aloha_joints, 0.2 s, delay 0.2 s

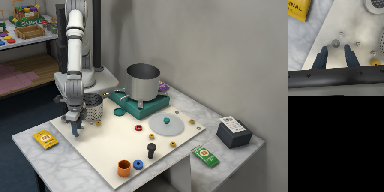R joints 22 26 108 0 46 -70, 523 -191 48, 0 0 -100, -74 67 0, 37. Torso joints 392. Base. Camera 1457 -464 872, -70 46 -55, 50 86 9
[0.392, 0.460, 1.888, 0.003, 0.797, -1.229, 0.33, 0.392, 0.000, 0.000, 0.000]

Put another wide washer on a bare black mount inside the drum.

[0.394, 0.502, 1.905, 0.003, 0.738, -1.231, 0.33, 0.392, 0.000, 0.000, 0.000]
